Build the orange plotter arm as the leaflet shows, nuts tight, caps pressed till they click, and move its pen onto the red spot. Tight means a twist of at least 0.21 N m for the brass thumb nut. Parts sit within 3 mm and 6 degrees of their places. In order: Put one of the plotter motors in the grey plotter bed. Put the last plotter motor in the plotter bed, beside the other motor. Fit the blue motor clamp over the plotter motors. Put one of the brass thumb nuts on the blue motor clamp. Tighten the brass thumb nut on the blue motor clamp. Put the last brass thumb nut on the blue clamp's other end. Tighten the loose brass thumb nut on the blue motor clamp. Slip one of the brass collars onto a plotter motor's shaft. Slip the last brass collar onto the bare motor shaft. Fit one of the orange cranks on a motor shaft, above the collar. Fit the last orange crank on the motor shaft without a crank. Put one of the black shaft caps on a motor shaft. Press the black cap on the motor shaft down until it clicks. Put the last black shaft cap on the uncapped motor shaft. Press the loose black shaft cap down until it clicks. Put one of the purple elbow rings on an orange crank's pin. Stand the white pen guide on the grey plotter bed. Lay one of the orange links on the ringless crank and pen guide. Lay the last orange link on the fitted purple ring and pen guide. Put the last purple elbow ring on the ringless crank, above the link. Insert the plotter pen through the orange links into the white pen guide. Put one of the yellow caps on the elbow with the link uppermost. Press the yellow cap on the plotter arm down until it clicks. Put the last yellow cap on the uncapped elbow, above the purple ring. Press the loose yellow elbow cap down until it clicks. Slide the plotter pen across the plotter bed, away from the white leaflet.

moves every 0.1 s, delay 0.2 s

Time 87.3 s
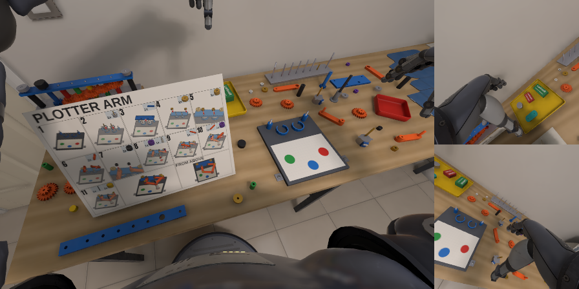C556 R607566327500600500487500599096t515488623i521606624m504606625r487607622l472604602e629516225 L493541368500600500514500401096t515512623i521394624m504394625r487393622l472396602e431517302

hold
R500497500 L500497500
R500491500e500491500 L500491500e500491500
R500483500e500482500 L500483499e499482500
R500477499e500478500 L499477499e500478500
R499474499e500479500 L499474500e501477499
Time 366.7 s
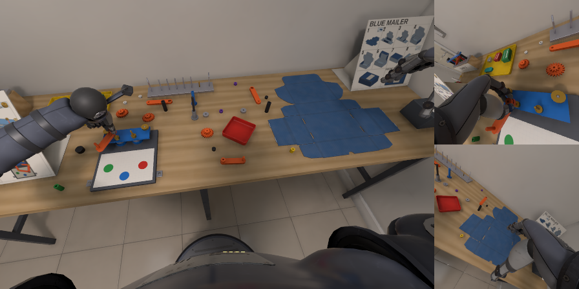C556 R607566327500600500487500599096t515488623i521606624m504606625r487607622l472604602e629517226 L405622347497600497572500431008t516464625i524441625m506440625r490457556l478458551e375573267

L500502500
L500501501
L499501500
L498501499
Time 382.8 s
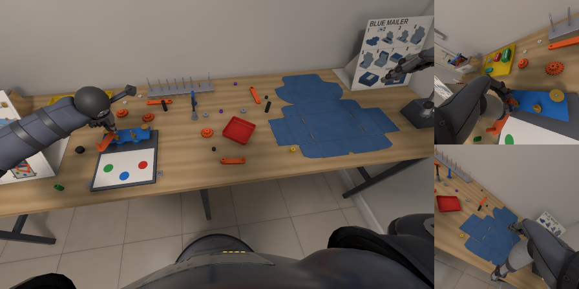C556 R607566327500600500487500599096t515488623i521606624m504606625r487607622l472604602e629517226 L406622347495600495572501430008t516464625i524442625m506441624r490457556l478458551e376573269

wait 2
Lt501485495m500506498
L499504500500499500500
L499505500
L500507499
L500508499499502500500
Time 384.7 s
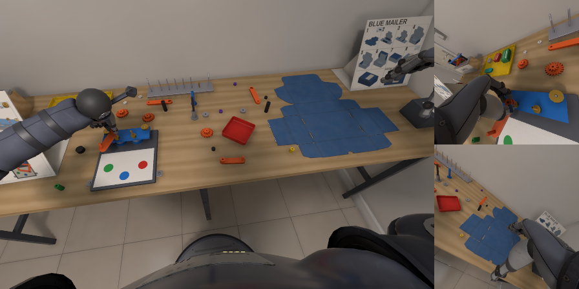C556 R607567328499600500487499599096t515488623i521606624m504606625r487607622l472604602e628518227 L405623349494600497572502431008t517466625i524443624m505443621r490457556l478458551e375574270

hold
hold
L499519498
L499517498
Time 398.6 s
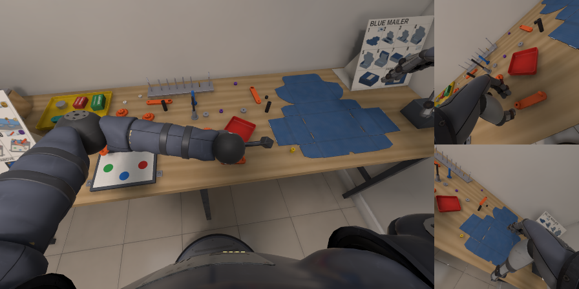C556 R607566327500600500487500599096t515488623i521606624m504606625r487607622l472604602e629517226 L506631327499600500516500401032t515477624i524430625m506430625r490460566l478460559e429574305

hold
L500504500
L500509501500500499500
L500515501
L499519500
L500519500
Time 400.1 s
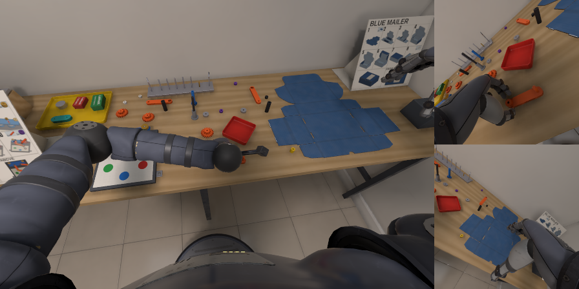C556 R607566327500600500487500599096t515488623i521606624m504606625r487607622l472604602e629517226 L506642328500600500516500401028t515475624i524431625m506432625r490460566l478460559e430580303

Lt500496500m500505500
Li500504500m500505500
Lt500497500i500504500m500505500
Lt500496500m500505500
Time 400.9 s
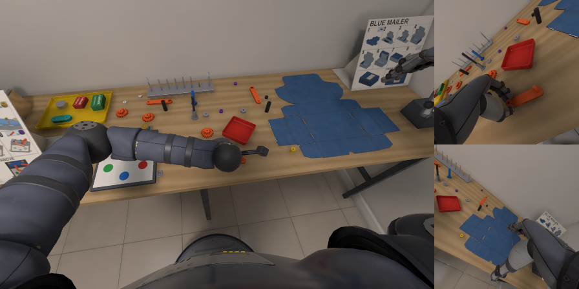C556 R607566327500600500487500599096t515488623i521606624m504606625r487607622l472604602e629517226 L506642328500600500516500401014t515469625i524440625m506441626r490460566l478460559e430580303

Li500504500
Li499505500
Lt500496499i499501499
Lt500491498i499501499m500503499r500500498l501500498
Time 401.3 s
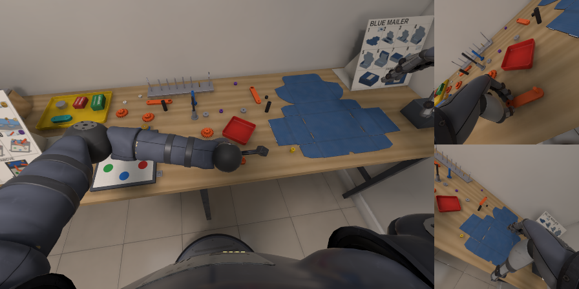C556 R607566327500600500487500599096t515488623i521606624m504606625r487607622l472604602e629517226 L506642328500600500516500401013t515470624i524444626m506441625r490460566l478460559e430580303

Li499501499r500500497
Lt500494499i499503499m500504499l501500497
Lr500500497
Lt500494499i500504499m500505498r500500497l500500498
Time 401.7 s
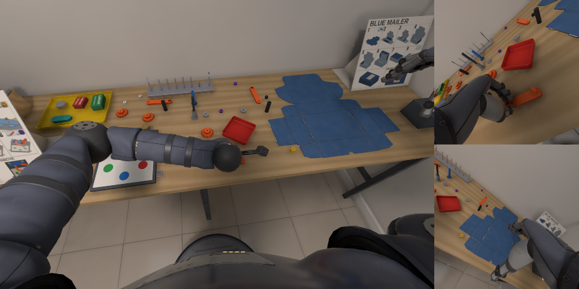C556 R607566327500600500487500599096t515488623i521606624m504606625r487607622l472604602e629517226 L506642328500600500516500401009t515467624i523445625m506440625r490460564l479460557e430580303

Lt500491498m500506498r500500497l500500498
L500499500r500500497l500499498
L500493500t501489497i499503499m499507497r500500497l501499498
L499483500m499508497l500499498
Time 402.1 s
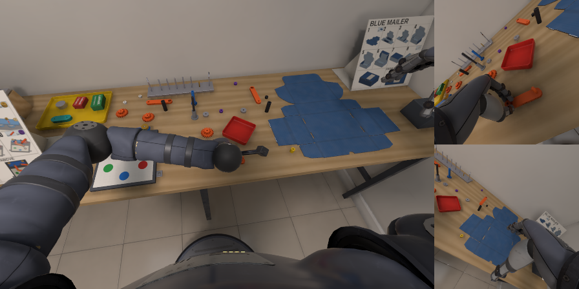C556 R607566327500600500487500599096t515488623i521606624m504606625r487607622l472604602e629517226 L506642328500600500516500401008t515467624i524448625m507441625r490460561l479460555e430580303

L497469501i499504499r500499498l500499498
L495457501t500489497m500508497
L487453504500502500500t499488496l500499498
L477456507499503500500t499487496m500509496r499499499e473477499
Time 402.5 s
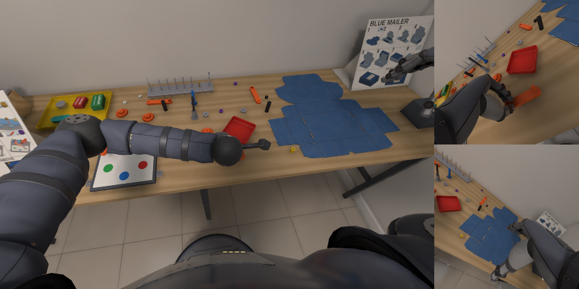C556 R607566327500600500487500599096t515488623i521606624m504606625r487607622l472604602e629517225 L505632328500600500516500401007t516467624i523448625m506441625r490460558l479459552e429576304

L466465510499504500500t499486496
L458476512500505500500i499504498r500499499
L452488515500506500500r500498499
L448496516500506500500
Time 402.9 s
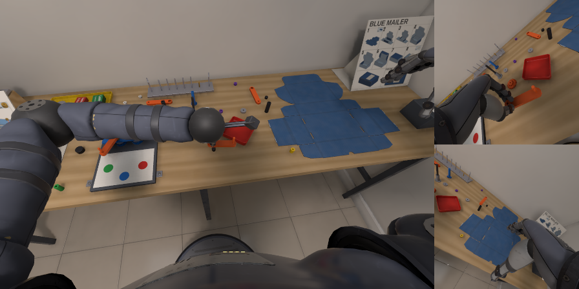C556 R607567327500600500487500599096t515488623i521606624m504606625r487607622l472604602e629517226 L493615332500600500510500401006t516466624i523448625m507441626r490459557l478458551e417565304

L446499516500506500500
L446500516500506500500
L446500516500506500500
L446500517500506500500i499502499m499510495
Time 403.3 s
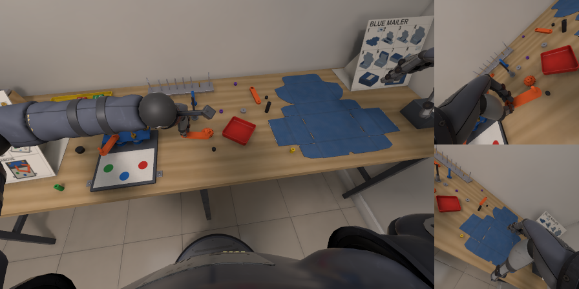C556 R607567327500600500487500599096t515488623i521606624m504606625r487607622l472604602e629517226 L473613338500600500502500400006t516466625i523449624m507441626r490457556l478458551e395560293

L446500517500507500500
L446500516500507500500
L446500516500506500500
L448500516500506500500
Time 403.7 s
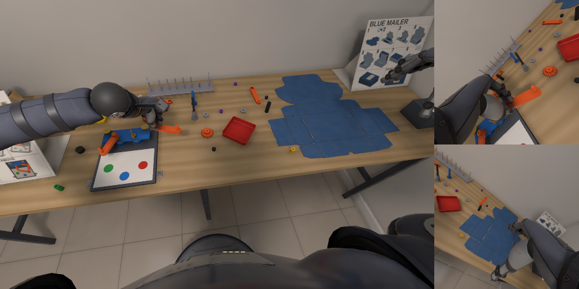C556 R607567327500600500487500599096t515488623i521606624m504606625r487607622l472604602e629517226 L446613346500600500491500400006t516466625i523448624m507441625r490457556l478458551e378557278

L457502513500505500500
L467504510501504500500
L481505506
L492505502
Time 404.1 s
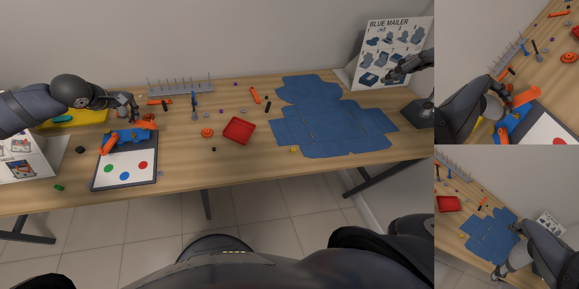C556 R607566327500600500487500599096t515488623i521606624m504606625r487607622l472604602e629517226 L427613352500600499483499401006t516466625i523448624m507442625r490457556l478458551e371555267

hold
hold
hold
hold
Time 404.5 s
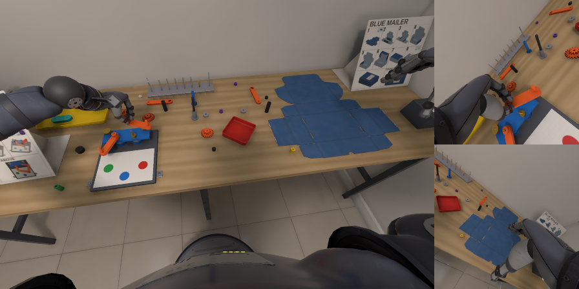C556 R607567327500600500487500599096t515488623i521606624m504606625r487607622l472604602e629517226 L422615354500600500481500402006t516466625i523448624m507442625r490457556l478458551e370556265

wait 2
Lt498486495i500502500
hold
L501500500
hold
L500500500t498491497i500500499m499509496
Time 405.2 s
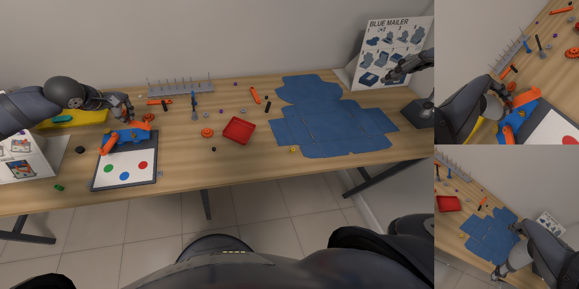C556 R607567327500600500487500599096t515488623i521606624m504606625r487607622l472604602e629517226 L422615354500600500481500402006t516466624i524448625m507441625r490457556l478458551e370556265

hold
hold
L499501498500501498500
L497502495501502495500
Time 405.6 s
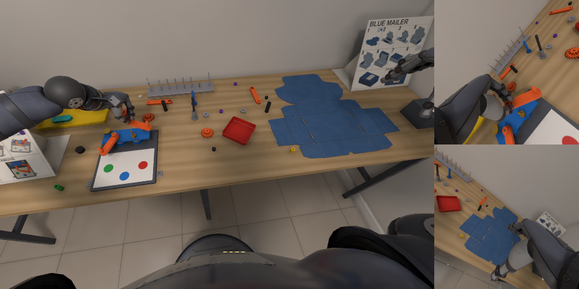C556 R607567327500600500487500599096t515488623i521606624m504606625r487607622l472604602e629517226 L422615354500600500481500402007t515466624i524448624m506441625r490457556l478458551e370556265

L496503492502502492500
L495506490502502491500
L496509492502502493500
L498511496501502496500
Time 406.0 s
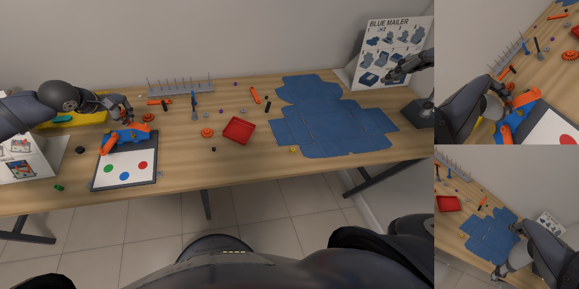C556 R607567327500600500487500599096t515488623i521606624m504606625r487607622l472604602e629517225 L421616352507600501479503402007t515466624i524447624m506441625r490457556l478458551e368557261

L499510499
L500508500500500499500
L501506500
L500503500
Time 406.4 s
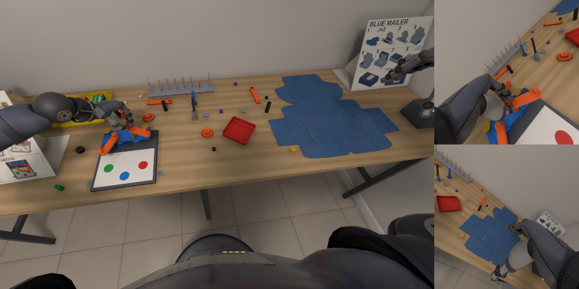C556 R607566327500600500487500599096t515488623i521606624m504606625r487607622l472604602e629517226 L420620350514599503477506403007t515466624i524447624m506441625r490457556l478458551e367559257

hold
L499500499
L500501499
hold
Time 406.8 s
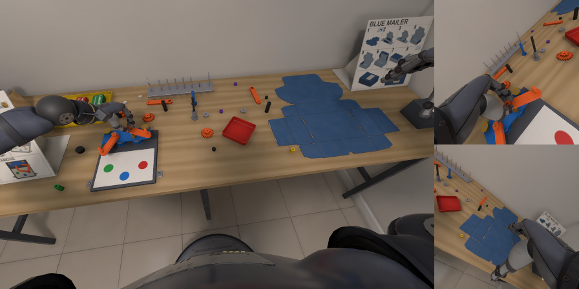C556 R607566327500600500487500599096t515488623i521606624m504606625r487607622l472604602e629517226 L420622350515599503477506403007t515466624i524447624m506441625r490457556l478458551e367559258

L501501500
hold
L500500501
hold
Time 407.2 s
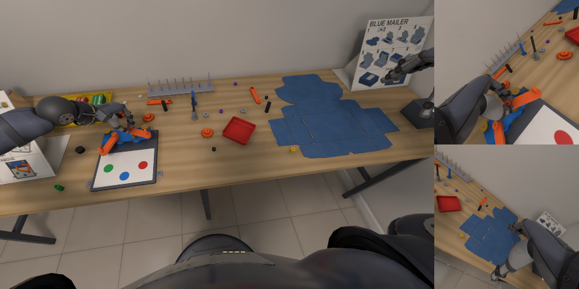C556 R607567327500600500487500599096t515488623i521606624m504606625r487607622l472604602e629517226 L420622350515599503477506403007t515466624i524447624m506441625r490457556l478458551e367559257

L499500500
L499501499
hold
L500501500
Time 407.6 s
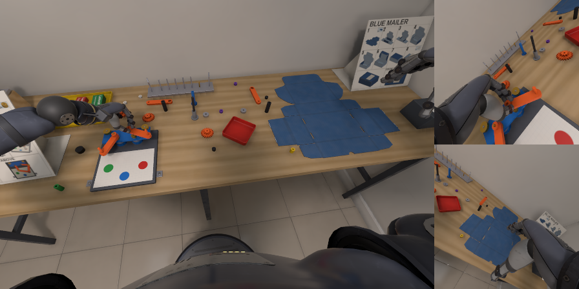C556 R607567327500600500487500599096t515488623i521606624m504606625r487607622l472604602e629517226 L420623350515599503477506403007t515466624i524447624m506441625r490457556l478458551e367559258

hold
hold
hold
L500504500
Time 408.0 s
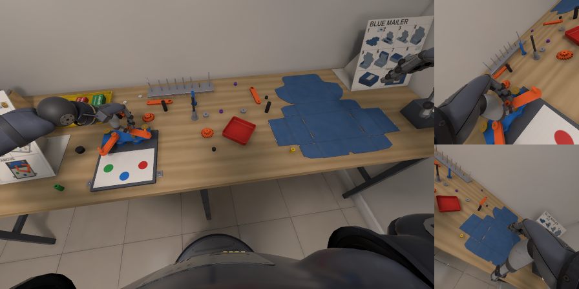C556 R607567327500600500487500599096t515488623i521606624m504606625r487607622l472604602e629517226 L420623350515599503477506403007t515466624i524447624m506441625r490457556l478458551e367560257

L500507500
L500510500
L500512500
L500509500
